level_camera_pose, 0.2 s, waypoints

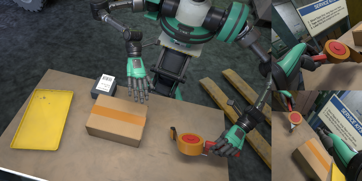R 65 620 443, 3 98 -18, 18 -18 -97, 30, tips 56 104 74, 27 144 97, 4 154 102, -18 144 98, -40 123 85. L 399 718 207, -47 84 -25, 51 50 70, 16, tips 14 -29 125, 22 -60 125, 4 -61 125, -13 -54 119, -28 -56 108. Base. Camera 875, 7 83 56, 100 -8 0
R516655361503598482518482403030t500500500i500500500m500500500r500500500l500500500 L600680302453584475551550570016t500500500i500500500m500500500r500500500l500500500 B500500500

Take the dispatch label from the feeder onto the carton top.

L598680301443577471537556574001t501461481i499514495m500512495r501504498l501502500
